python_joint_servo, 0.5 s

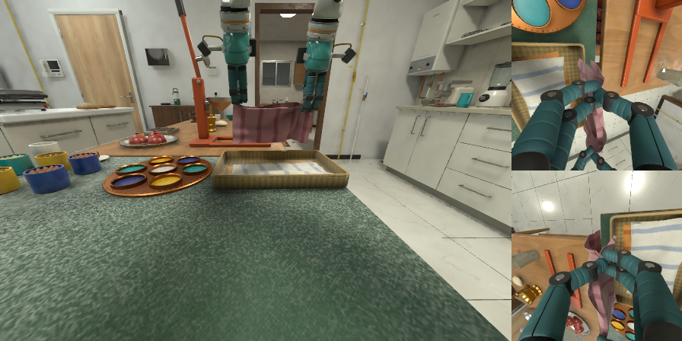R joints 114 50 -73 72 77 -79 -131, 702 -142 170, 41 -1 -91, -91 0 -41, 0, tips 0 6 139, 12 16 145, -12 15 145. L joints 134 38 -104 68 -82 65 58, 687 40 181, 41 0 -91, 91 0 41, 0, tips 0 3 139, 12 -3 141, -12 10 141. Torso joints 397. Base. Head 0 22. Camera 190 0 180, 93 0 -38, 0 -100 0
right.servo_j([1.982, 0.867, -1.268, 1.260, 1.344, -1.377, -2.288])
right.gripper.move(0.000)
right.move_thumb(0.000, 0.006, 0.139)
right.move_index(0.012, 0.016, 0.145)
right.move_middle(-0.012, 0.015, 0.145)
left.servo_j([2.338, 0.663, -1.812, 1.185, -1.423, 1.128, 1.009])
left.gripper.move(0.000)
left.move_thumb(0.000, 0.003, 0.139)
left.move_index(0.012, -0.003, 0.141)
left.move_middle(-0.012, 0.010, 0.141)
torso.move(0.397)
base.move(0.000, 0.000, 0.000)
head.move(-0.002, 0.385)

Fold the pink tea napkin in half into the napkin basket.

right.servo_j([1.975, 0.852, -1.269, 1.226, 1.325, -1.351, -2.305])
right.move_thumb(0.000, 0.025, 0.125)
right.move_index(0.012, -0.004, 0.136)
right.move_middle(-0.012, -0.004, 0.136)
left.servo_j([2.325, 0.650, -1.811, 1.151, -1.435, 1.112, 0.989])
left.move_thumb(0.000, -0.014, 0.128)
left.move_index(0.012, 0.007, 0.136)
left.move_middle(-0.012, 0.024, 0.132)
head.move(0.000, 0.383)
